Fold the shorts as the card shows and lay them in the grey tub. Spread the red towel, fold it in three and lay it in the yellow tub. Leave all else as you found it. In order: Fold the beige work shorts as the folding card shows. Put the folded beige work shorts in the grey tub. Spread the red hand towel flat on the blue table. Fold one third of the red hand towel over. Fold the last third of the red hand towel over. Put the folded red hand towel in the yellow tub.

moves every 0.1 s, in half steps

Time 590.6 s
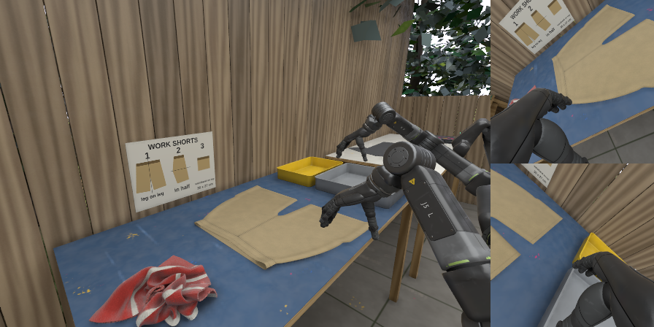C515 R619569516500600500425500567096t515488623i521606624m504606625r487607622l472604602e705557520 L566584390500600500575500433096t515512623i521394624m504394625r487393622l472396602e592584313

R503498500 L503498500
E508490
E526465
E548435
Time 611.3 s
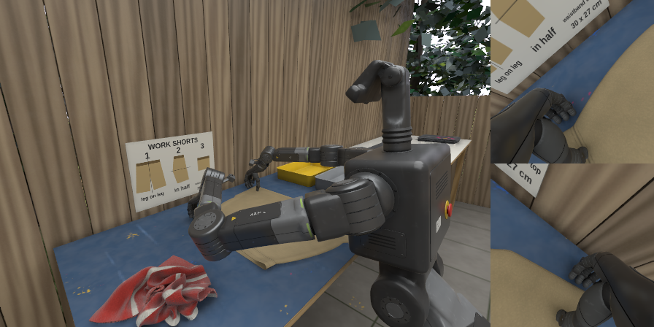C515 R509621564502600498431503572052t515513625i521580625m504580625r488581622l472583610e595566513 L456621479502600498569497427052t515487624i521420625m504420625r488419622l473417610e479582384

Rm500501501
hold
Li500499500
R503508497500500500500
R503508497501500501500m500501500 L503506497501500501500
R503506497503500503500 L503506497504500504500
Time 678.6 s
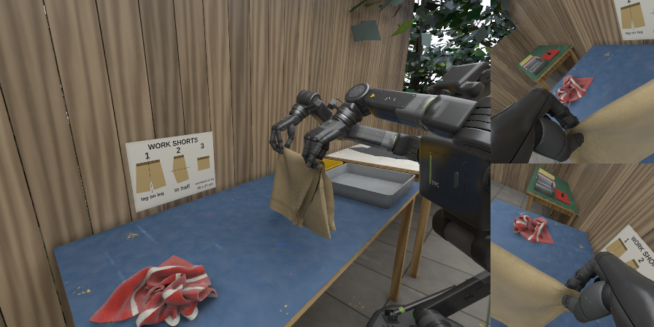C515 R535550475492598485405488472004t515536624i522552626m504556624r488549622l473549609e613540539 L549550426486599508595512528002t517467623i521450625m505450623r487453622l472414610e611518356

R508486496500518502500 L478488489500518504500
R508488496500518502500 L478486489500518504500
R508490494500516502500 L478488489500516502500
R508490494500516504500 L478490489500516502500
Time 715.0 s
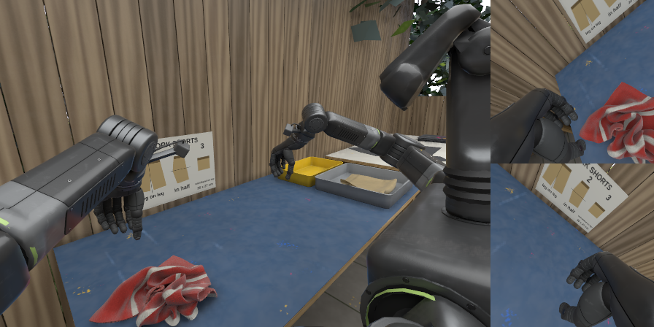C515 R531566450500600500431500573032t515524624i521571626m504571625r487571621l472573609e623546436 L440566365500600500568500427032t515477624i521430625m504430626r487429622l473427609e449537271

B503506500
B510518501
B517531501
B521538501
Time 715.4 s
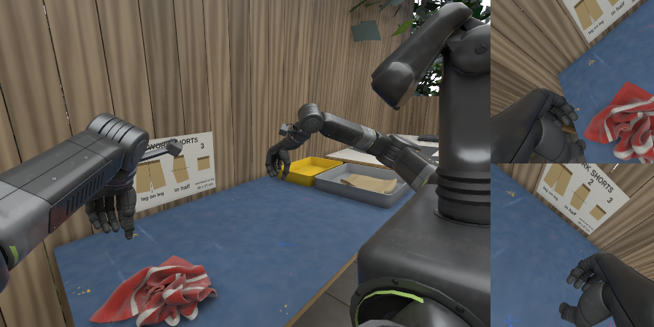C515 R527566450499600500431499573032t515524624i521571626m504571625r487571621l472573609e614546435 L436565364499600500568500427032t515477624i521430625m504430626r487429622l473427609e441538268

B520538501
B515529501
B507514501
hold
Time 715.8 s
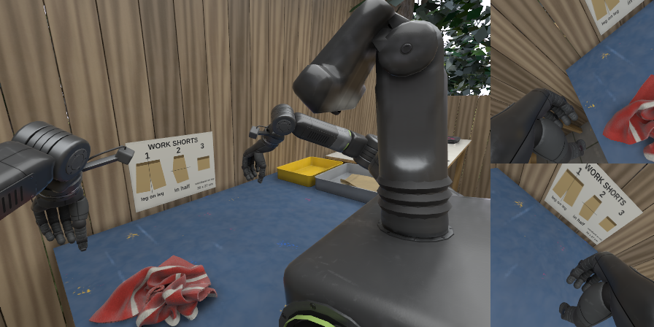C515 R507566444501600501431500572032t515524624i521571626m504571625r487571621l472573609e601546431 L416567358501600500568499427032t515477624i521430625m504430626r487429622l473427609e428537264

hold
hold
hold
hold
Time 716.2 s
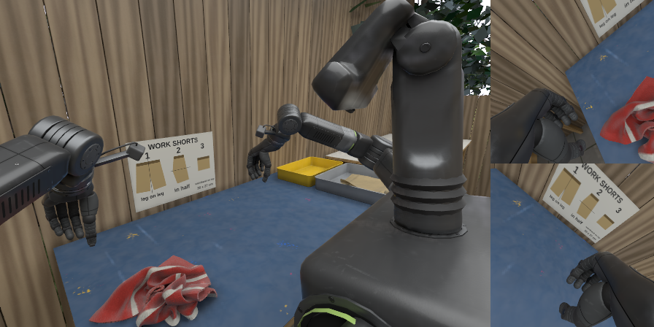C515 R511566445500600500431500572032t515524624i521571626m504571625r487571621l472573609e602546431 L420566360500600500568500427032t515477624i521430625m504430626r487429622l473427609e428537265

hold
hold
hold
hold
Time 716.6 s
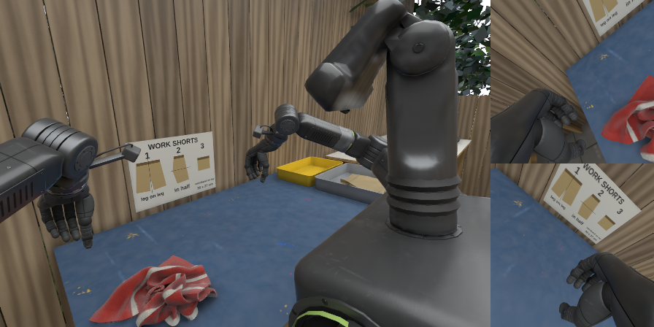C515 R510566445500600500431500572032t515524624i521571626m504571625r487571621l472573609e601546431 L419566359500600500568500427032t515477624i521430625m504430626r487429622l473427609e428537264

R496498498t500497501i500502500m500502500r500502500l500502500 L500500500t500502500i500498500m500498500r500498500l500498500
R488500494t500494501i500505500m500505500r500505500l500505500 L498504501500498500500t500505500i500495500m500495500r500495500l500495500
R482502491500498500500t500495500 L497508502
R477502487498496501500 L497510502502496499500
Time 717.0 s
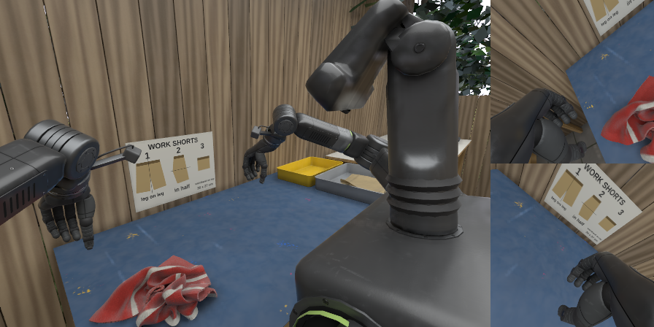C515 R508567444500600500431500572039t515520625i521574626m504574625r487574621l472576609e599546431 L419567360500600500569500428038t515480624i521427625m504427626r487426622l473424609e428538265

R468502486498496501500 L497514502502494499500
R461504483499496503500 L495516503502494499500
R455508480499494503500 L493520507503494501500
R450510476498494501500 L494524509504492499500
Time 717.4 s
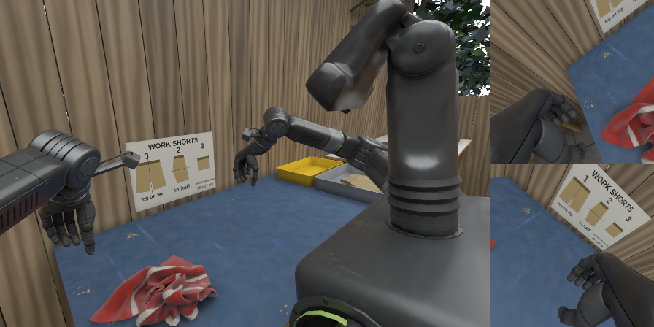C515 R500568441499600499428500570042t515518624i521575626m504576625r487576621l472578609e592546432 L417571361501600501572500430042t515482624i521425625m504425626r487424622l473423609e428539266

R445514477498494501500 L494526509503492498500
R444516475499494503500 L493528507502492499500
R444518475499494503500e454502497 L491528508503490501500
R447518476499492503500e456504496 L493528507504490499500
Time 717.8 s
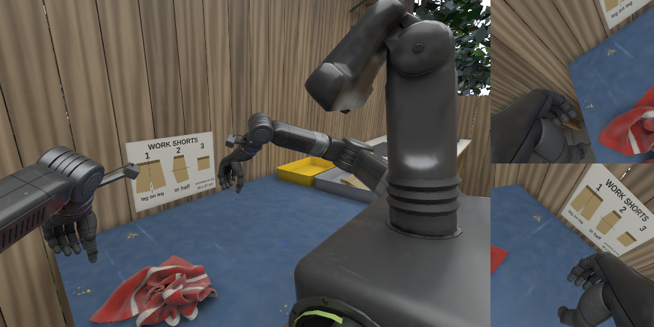C515 R486572436498600498425500566042t515518624i521575626m504576625r487576621l472578609e582547432 L415578363502600503577501436042t515482624i521425625m504425626r487424622l473423609e427542267

R447520476498492504500e455506495 L496526508503492498500
R447524476498494504500 L495528506502492499500
R448526477499494503500 L496528508503492501500
R449526479499494503500 L496530508504490499500
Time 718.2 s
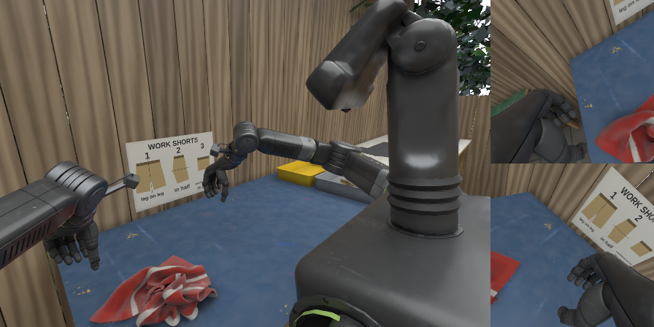C515 R474578431496600497421499562042t515518624i521575626m504576625r487576621l472578609e572548431 L414584365502600506580501441042t515482624i521425625m504425626r487424622l473423609e426544268

R452526480498494504500 L497528507503490498500
R452526480498492504500 L496528505502492499500
R455528480498492501500 L496528505503492501500
R455530480498494501500 L497528507503492501500
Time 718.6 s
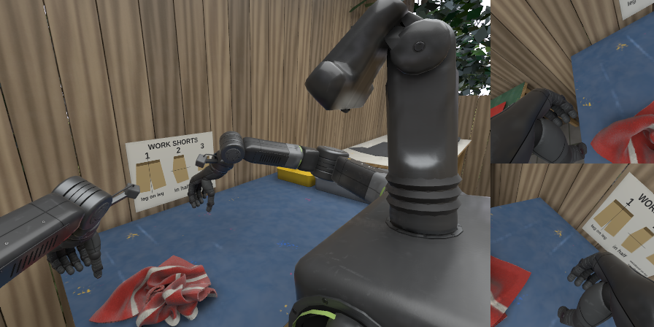C515 R463584427495600495418499557042t515518624i521575626m504576625r487576621l472578609e563552429 L412591367503600508584502446042t515482624i521425625m504425626r487424622l473423609e426547270

R456530479498494504500 L499530506502494499500e498506508
R458530481498494504500e465514488 L499530506502494499500
R460532484499494503500e467512487 L498528504502494499500
R460534484499494503500 L501528504502494499500
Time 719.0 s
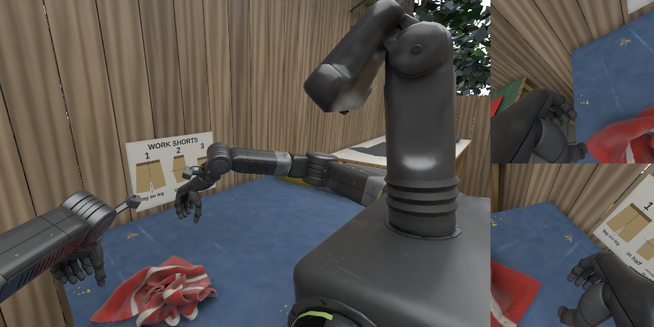C515 R454591423494600493416498554042t515518624i521575626m504576625r487576621l472578609e555555426 L411598368504599509587502450042t515482624i521425625m504425626r487424622l473423609e426549271

R461540483498494501500 L501528504503494501500
R461544483498494501500 L499530506503494501500
R464544483499496503500 L501528504
R469542487499496503500 L501526504500496500500
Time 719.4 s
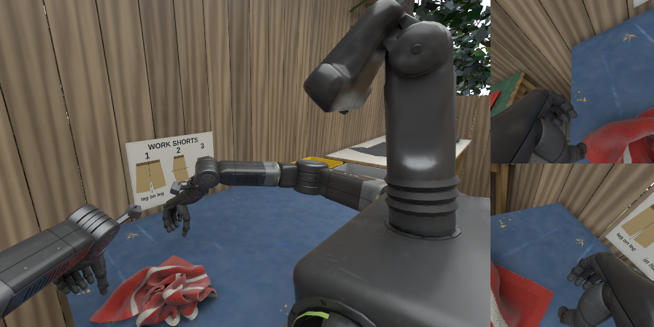C515 R445601419494599492414499550042t515518624i521575626m504576625r487576621l472578609e548560422 L411605369504599511589502454042t515482624i521425625m504425626r487424622l473423609e425552273

R473538489498496501500 L502522503500494500500
R478534489498496501500 L501520502
R483528490 L503516501502496499500
R488522494499498503500 L503512501
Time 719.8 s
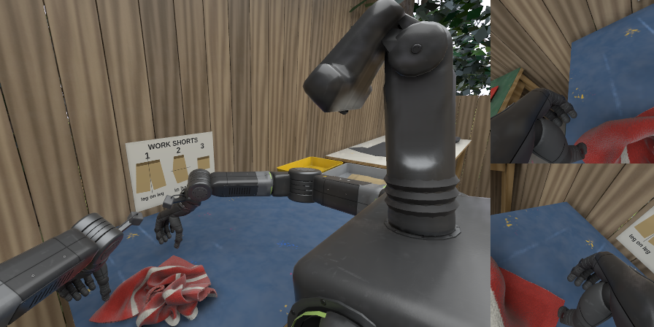C515 R439609417493599491412499548042t515518624i521575626m504576625r487576621l472578609e543565419 L411610370504599511590502457042t515482624i521425625m504425626r487424622l473423609e425554274

R492514496 L503508501
R495510496 L503504501
hold
L503498501
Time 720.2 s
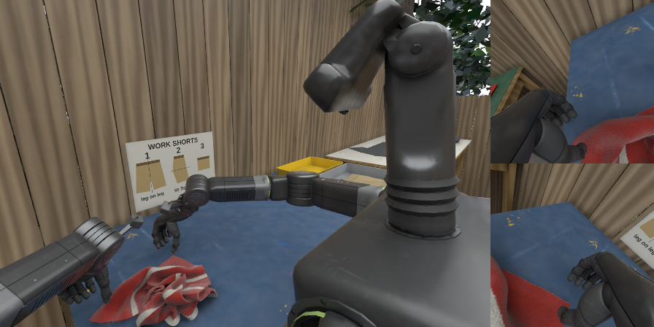C515 R437612416493599491412498547042t515518624i521575626m504576625r487576621l472578609e542567418 L411612370504599512590501457042t515482624i521425625m504425626r487424622l473423609e425555274

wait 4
L503496501
hold
hold
hold
R503500501 L503500501
R503504501 L503504501
R504508499 L503508501500498500500
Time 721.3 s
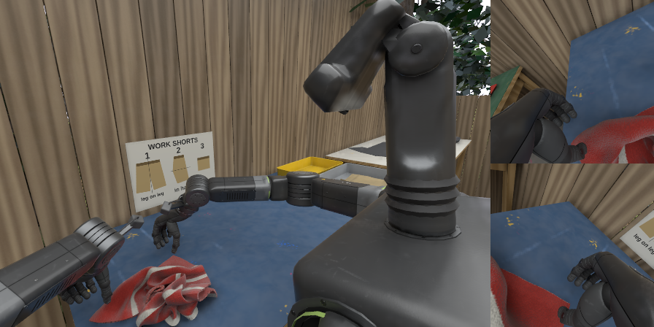C515 R437612416492599491412498547042t515518624i521575626m504576625r487576621l472578609e542567418 L411612370504599512590501457042t515482624i521425625m504425626r487424622l473423609e425555275

R504510499 L502510499
R503510501 L503510498e500498500
R503508501500498500500 L503508498
R503508501 L503506501501500502500
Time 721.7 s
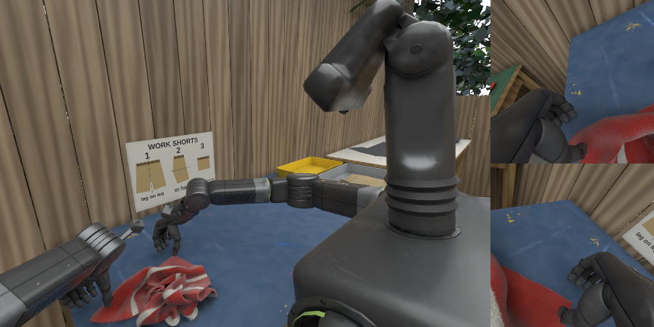C515 R437614416493599491412498547042t515518624i521575626m504576625r487576621l472578609e542568418 L411614370504599512591501458042t515482624i521425625m504425626r487424622l473423609e425555275

R503510501 L503510501
R503510501 L503510501
R502510499e498500497 L503508501
R502508499 L502508499
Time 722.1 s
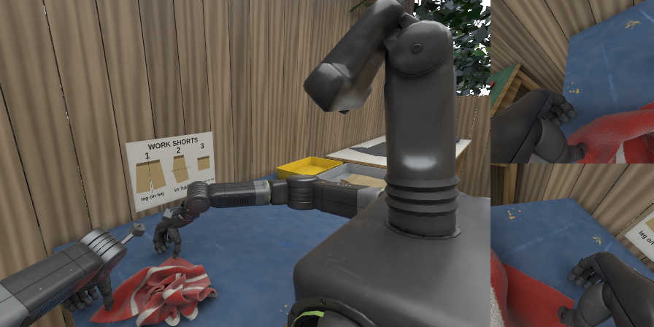C515 R437617416493599490412498547042t515518624i521575626m504576625r487576621l472578609e542569418 L411617370503599512591502458042t515482624i521425625m504425626r487424622l473423609e425556275

R503506498498500501500 L502508499
R504510499 L502510499
R503510501 L503510501
R503506501 L503506501
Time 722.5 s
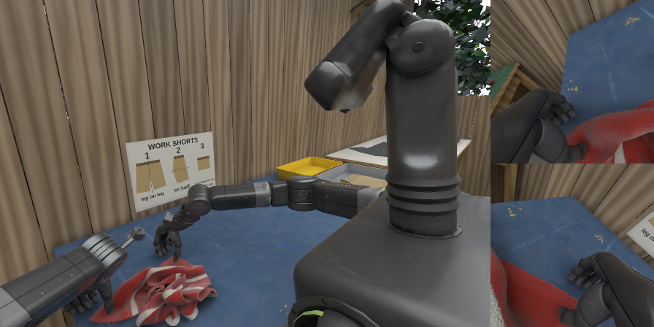C515 R437620416492599490412498547042t515518624i521575626m504576625r487576621l472578609e542570417 L411620370504599512591502458042t515482624i521425625m504425626r487424622l473423609e425558275

hold
hold
hold
R503502501 L503500501
R503504501 L503502501
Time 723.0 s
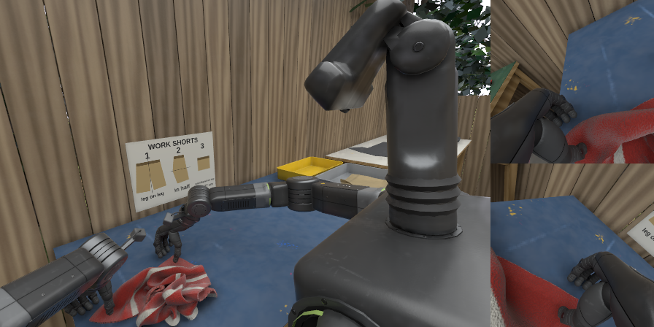C515 R438620416492599490412498547042t515518624i521575626m504576625r487576621l472578609e542570417 L411620370504599512591502458042t515482624i521425625m504425626r487424622l473423609e425558276

R502504499
R502504499 L503502501
R502504499
R502506499
Rt501499501 L503504501
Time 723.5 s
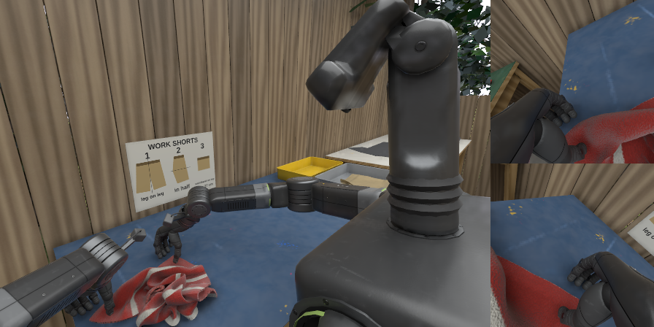C515 R437621416493599490412498547042t515518624i521575626m504576625r487576621l472578609e542571417 L411620370504599512591502458042t515482624i521425625m504425626r487424622l473423609e425558276

hold
hold
R503506498500500500500t500505500i500494500m500495500r500495500l500495500 Lt500494500i500505500m500506500r500505500l500506500
R506506498 L506502498
R508504497i500494500m500495500l501495500 Lm500506500r500506500l500506500
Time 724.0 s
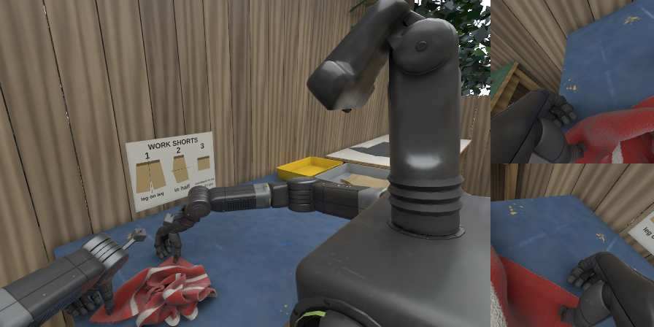C515 R438621416493599489411499547036t514520624i521571626m504572625r487572621l472574609e542571417 L411620370504599512591502458036t514480624i521429625m504429626r487428622l473427609e425558276

R506504498t501505500i500493500m500495500r500496500l501495500 L505504497t501495500i500505500m500506500r500506500l500505500
R506504498i500493500m500495500r500496500l500495500 L505504497t501495500m500506500r500506500l500505500
R508504497t501505500i500493500m500495500r500496500l500495500 L507502495i500505500m500506500r500506500l500505500
R508506497t500505500i500493500m500495500r500496500l500495500 Lt500495500i500505500m500506500r500506500l500505500
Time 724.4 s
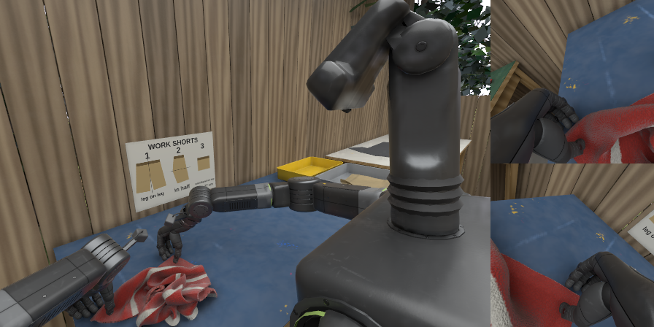C515 R439621415493599489412499547024t515525624i521562626m504565625r487567621l472568609e543571418 L412620369504599512591502458024t515475624i521434625m504437626r487436622l472434609e425558275

R506504498t500505500i500493500m500495500r500496500l500495500 L506504498t500495500i500505500m500506500r500506500l500505500
R508504497t500505500i500493499m500495500r500496500l500495500 L508504497t500495500i500505500m500506500r500506500l500505500
R508506497t500505500i500493499m500495500r500496500l500495500 L508502497t500494500i500505500m500506500r500506500l500505500
R505506497t500505500i500494500m500495500r500496500l500495500 L506504498t500495500i500505500m500506500r500506500l500505500
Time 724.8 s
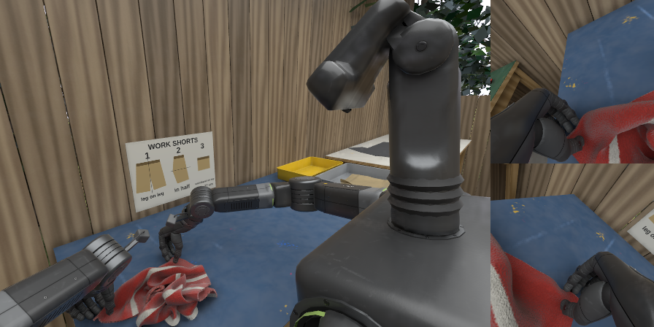C515 R440621415493599490412498547013t515529625i521554625m504560625r487562621l472561609e544571418 L413620369504599512591502458013t515470625i521441625m504444626r487443622l472440609e425558275

R505506497t500506500i500495500m500495500r500496500l500494500 L506504498t500494500i500505500m500506500r500506500l500505500
R508506497t500506500i500494499m500495500r500496500l500494500 L508504497t500494500i500505500m500506500r500506500l500505500
R508506497t501507500i500494499m500495500r500496500l500494500 Lt500493500i500506500m500506500r500506500l500505500
R506506498t500507500m500494500r500495500l500494500 L505504497t500493499i500506499m500505499r500505499l500505500
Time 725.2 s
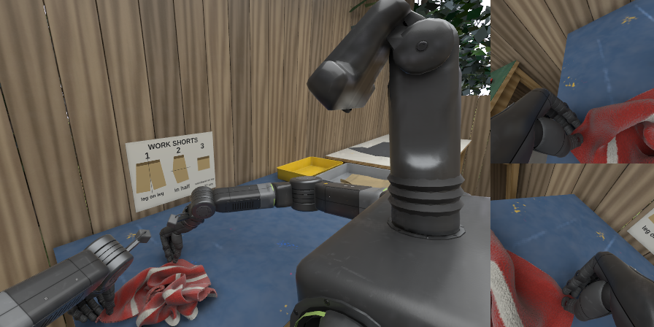C515 R441620414493599490412498547003t515534625i521550625m504554626r487558621l472555609e545571419 L414620369503599512591502458004t515466625i521445626m504450626r487450622l472445609e425558275

Rt500507500m500494500r500495500l500494500 Lt500497499i500507499l501505500
Rt500503499m500494499r500495500 Lt500495499i500506499l501504500
Rt501513496i499494498m500496498r500492500 Lt502481494i499510496m501507497
R503506501t503528489i498487494m501493496 L504504499t504467486i498517492m501510494
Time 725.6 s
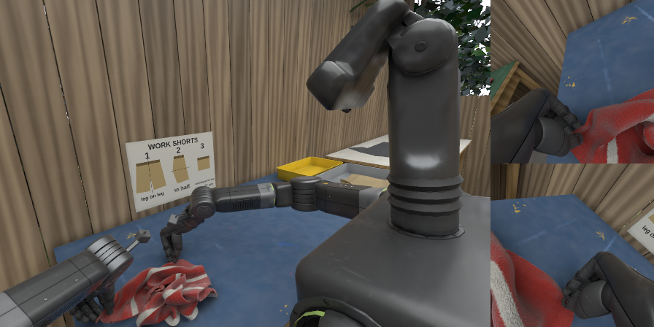C515 R441620414493599489412498547000t515535625i521548625m504549626r487550622l472549610e545571419 L414620369503599512591502458002t515465625i521447626m503451627r487453621l473451609e425558274

R503504501t505541480i497480490m501490494 Lt506457477i497523488m502513492
R503504501t506540478i497480489m501490494 Lt506458478
Rt507534480
hold
Rt508528483
hold
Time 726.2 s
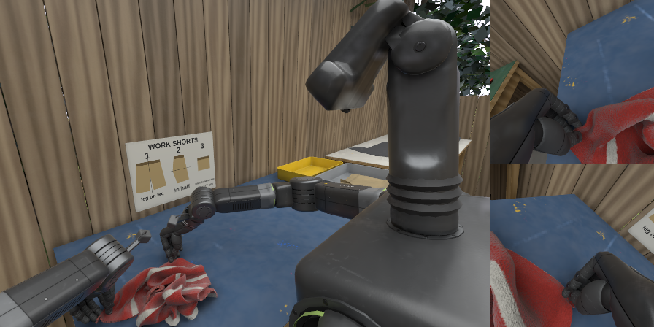C515 R441621414493599489412498547000t512549621i521544624m502548624r487547621l472549609e545571419 L414620369503599512591502458000t515463625i522447626m502450627r487453621l473451609e425558274

R503496501 L502498499
R504488499 L503490498
R506476498501500502500 L503478498499500503500
R507464495502502503500 L506466498501502504500t505463481i497521490m503514493
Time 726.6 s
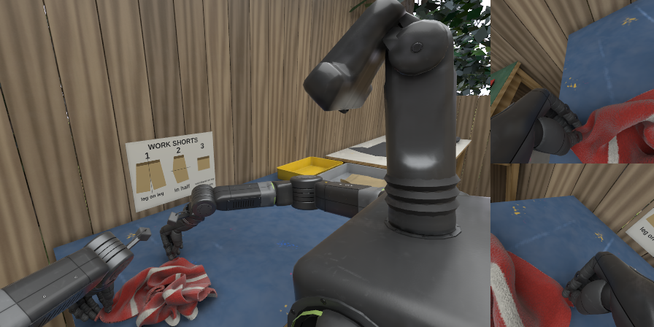C515 R441619414492599490412498547000t512549621i521544624m502548624r487547621l472549609e546570420 L414619368503599512591502458000t515463625i522447626m502450627r487453621l473451609e425558274

R507458495502502503500 L506458498502502503500t504470486i497517492m503511494
R507456495502500503500 L505458497502502503500t502478492i498512495m502509496
R505458497502500503500 L503458498502502503500t501479492
R505460497502502503500 L504460499501502504500i493510496
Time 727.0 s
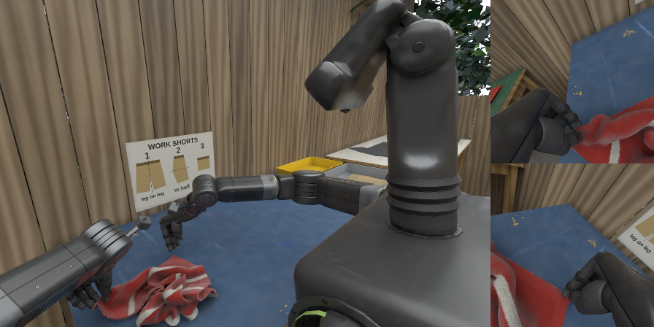C515 R442610413490599492412495547000t512549621i521544624m502548624r487547621l472549609e547567421 L415610368501599513590505457001t515464625i523447626m504449627r487453621l473451609e425555272

R507458495502502503500 L504460499501502504500
R507458495t502495502i500504502m501502501r500504500l501504500 L504458499502502503500i499512495
R505462497499500503500t502494502i501505502 L505462497501502502500e501482494
R505470497501500502500t502501499i501501500m501500500e502482503 L503472498499502503500
